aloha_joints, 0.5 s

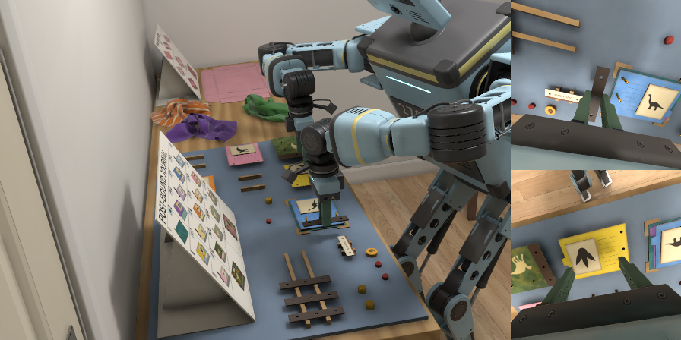R joints 114 51 -86 133 87 -92 99, 377 -194 85, 0 0 -100, 31 95 0, 80. L joints 128 28 -106 102 -85 77 55, 494 108 65, 0 1 -100, -30 -95 -1, 19. Torso joints 374. Base. Camera 1072 1084 763, -35 -83 -44, -90 43 -9
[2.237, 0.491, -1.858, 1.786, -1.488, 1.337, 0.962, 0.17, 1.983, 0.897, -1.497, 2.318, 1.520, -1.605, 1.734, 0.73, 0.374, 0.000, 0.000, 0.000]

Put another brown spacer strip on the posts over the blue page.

[2.236, 0.487, -1.857, 1.792, -1.489, 1.337, 0.972, 0.09, 1.978, 0.995, -1.484, 2.370, 1.530, -1.609, 1.688, 0.73, 0.374, 0.000, 0.000, 0.000]
